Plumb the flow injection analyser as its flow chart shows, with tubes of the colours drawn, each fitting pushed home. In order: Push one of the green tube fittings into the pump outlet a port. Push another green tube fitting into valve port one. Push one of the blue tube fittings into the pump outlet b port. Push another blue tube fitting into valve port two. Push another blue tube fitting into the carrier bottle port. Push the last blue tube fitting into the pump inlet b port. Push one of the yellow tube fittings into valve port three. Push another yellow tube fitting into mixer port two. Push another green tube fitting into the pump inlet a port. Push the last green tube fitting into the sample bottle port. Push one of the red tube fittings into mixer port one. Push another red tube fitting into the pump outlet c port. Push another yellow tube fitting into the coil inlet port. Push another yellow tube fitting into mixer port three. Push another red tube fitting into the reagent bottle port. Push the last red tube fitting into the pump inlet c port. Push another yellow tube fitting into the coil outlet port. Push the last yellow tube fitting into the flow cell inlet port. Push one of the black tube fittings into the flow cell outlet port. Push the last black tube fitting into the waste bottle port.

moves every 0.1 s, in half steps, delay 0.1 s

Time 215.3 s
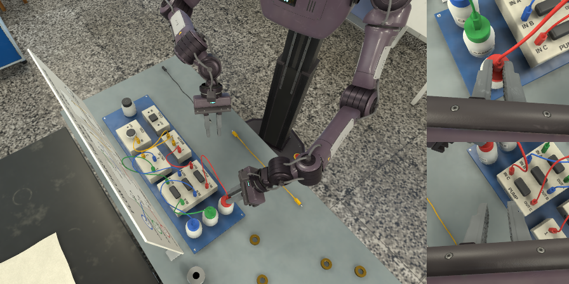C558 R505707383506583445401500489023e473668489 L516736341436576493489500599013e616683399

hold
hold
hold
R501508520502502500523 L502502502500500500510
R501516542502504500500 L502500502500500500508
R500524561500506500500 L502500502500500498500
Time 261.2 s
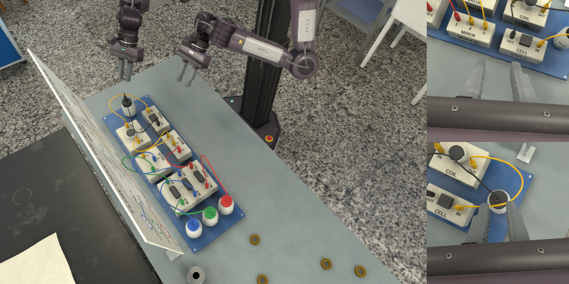C558 R422715450478585452409499541020e473685551 L478706438460578453423500564031e580685443

Re442468515
Re441464513
Re443462513
Re445458513
R506488511500498498510e452462516 L503498506500496500500
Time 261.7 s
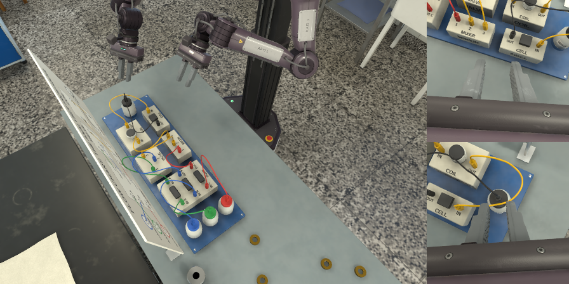C558 R422715450478585452409499541020e458677557 L478706438460578453424500564031e580685443

R518462536498498500500e468476529 L506496511500482500500
R534448561496498501500e486492553 L507492517500470500500
R549464591492496501500e504506588 L507490521498468500500
R558488610492494501500 L507492519498472500500
R558494610492492501500 L506494515500476500500
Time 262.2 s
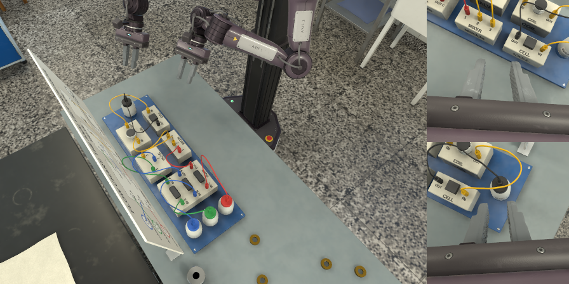C558 R429707463478583448408500539030e452673571 L479705440469578446413500549031e575687445

R554488597492494503500 L506496511500480500500
R547488580494494503500 L505496507500486500500
R539490565494496501500 L505496503500490500500
R528492548496496501500
R522494533 L502500500500498500500
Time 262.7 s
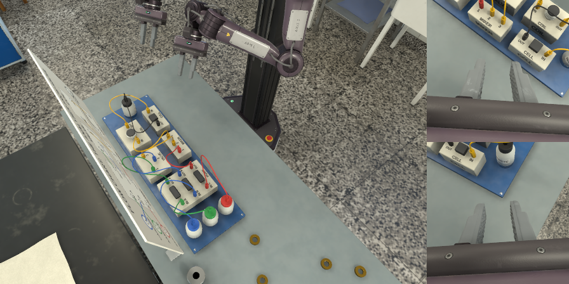C558 R442705487479579442406501534030e458669601 L480704443479578441406500534031e570688448

R510496515
hold
hold
hold
hold
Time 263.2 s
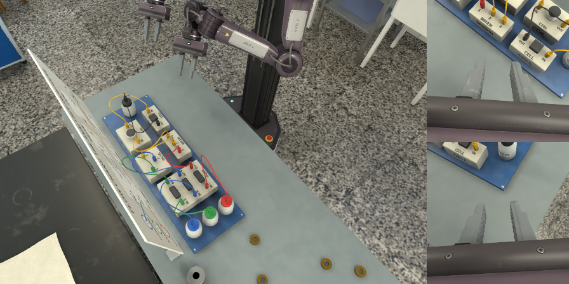C558 R444704492480578441406501533030e460666607 L480704443479578441406500533031e569688448

R504498501
L506498499
R504500499
R504500499
hold
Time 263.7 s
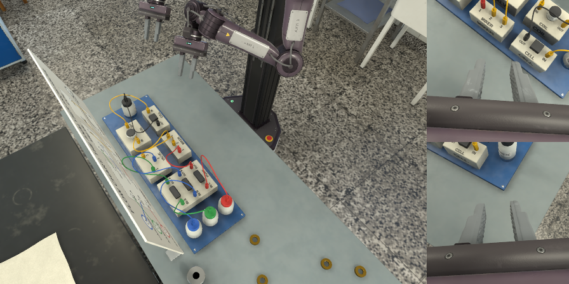C558 R444704492480578441406501533030e460666607 L480704443479578441406500533031e570688448

hold
hold
hold
hold
hold
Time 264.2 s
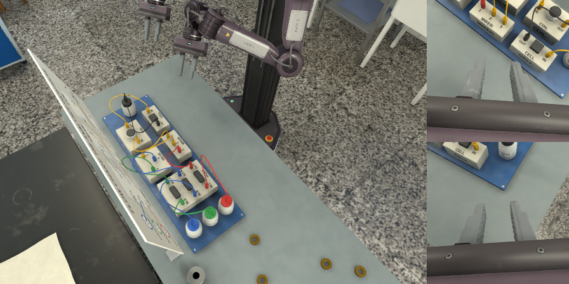C558 R445704492480578441406501533030e460666607 L480704443479578441406500533031e570688448

hold
hold
hold
hold
hold
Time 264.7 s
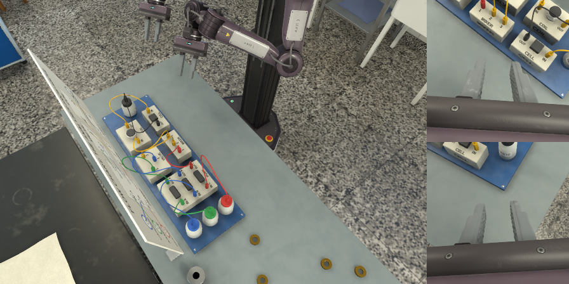C558 R445704492480578441406501533030e460666607 L480704443479578441406500533031e570688448

done
